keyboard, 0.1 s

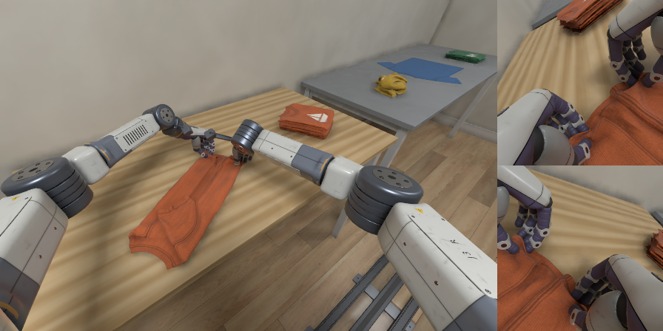R -40 495 586, -16 98 7, 6 -6 100, 7, tips 16 40 122, 21 60 124, 4 63 124, -12 61 122, -28 63 109. L -155 497 632, 16 99 -5, -63 6 -77, 8, tips 16 -40 121, 20 -61 124, 4 -65 124, -12 -62 122, -28 -63 109. Base. Camera 512, 0 66 75, 100 0 0

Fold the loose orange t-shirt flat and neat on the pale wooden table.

R> z6 thumb 0 -1 1 little 0 -2 0 L> f1 s1 z7 ring 0 2 0
